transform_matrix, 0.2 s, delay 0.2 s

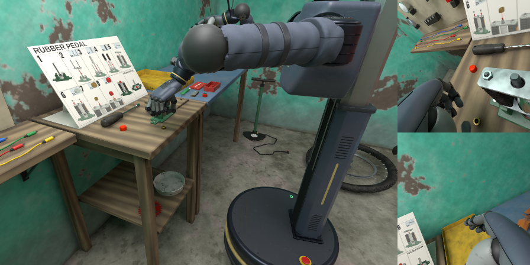R 512 -286 1089, 65 50 -57, 64 -76 7, 96, tips 15 -12 123, 21 106 124, 4 106 125, -13 107 122, -28 104 102. L 535 168 850, 0 0 -100, -77 -64 0, 14, tips 17 -26 107, 17 -67 108, 6 -43 74, -10 -40 66, -21 -39 59. Base. Camera 271 870 1190, 16 -86 -48, -98 -20 3
right matrix: 0.401 0.641 0.654 0.512 0.412 -0.764 0.496 -0.286 0.818 0.070 -0.571 1.089; gripper: 0.096; thumb: 0.015 -0.012 0.123; index: 0.021 0.106 0.124; middle: 0.004 0.106 0.125; ring: -0.013 0.107 0.122; little: -0.028 0.104 0.102
left matrix: 0.641 -0.768 -0.003 0.535 -0.768 -0.641 -0.001 0.168 -0.001 0.003 -1.000 0.850; gripper: 0.014; thumb: 0.017 -0.026 0.107; index: 0.017 -0.067 0.108; middle: 0.006 -0.043 0.074; ring: -0.010 -0.040 0.066; little: -0.021 -0.039 0.059
base: 0.000 0.000 0.000

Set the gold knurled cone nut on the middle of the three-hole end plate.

right matrix: 0.400 0.642 0.654 0.512 0.412 -0.764 0.497 -0.286 0.818 0.071 -0.570 1.089
left matrix: 0.637 -0.770 -0.004 0.534 -0.771 -0.637 -0.002 0.167 -0.001 0.004 -1.000 0.829; gripper: 0.013; thumb: 0.018 -0.026 0.107
